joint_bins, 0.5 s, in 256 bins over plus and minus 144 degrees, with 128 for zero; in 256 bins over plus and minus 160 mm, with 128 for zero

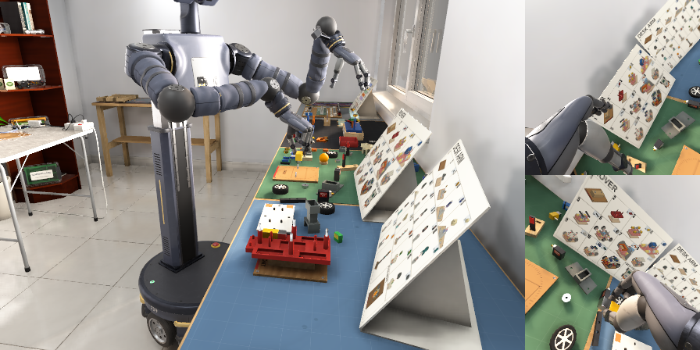R joints 72 24 -83 107 43 -74 60, 519 17 906, 0 0 -100, 91 41 0, 6, tips 15 31 124, 16 59 125, 7 45 63, -10 42 56, -22 41 51. L joints 56 33 -18 111 41 -115 28, 553 262 1096, 0 0 -100, -100 0 0, 96, tips 15 12 123, 21 -106 124, 4 -106 125, -13 -107 122, -28 -104 102. Torso joints 679. Base. Camera 1105 -939 1216, -58 75 -33, 79 61 0

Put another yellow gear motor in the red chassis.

128 128 128 128 128 128 128 0 128 128 128 128 128 128 128 128 128 128 128 128 128 128 128 128 128 128 128 128 128 128 255 128 128 128 128 128 128 128 128 128 128 128 128 128 128 128 128 128 128 121
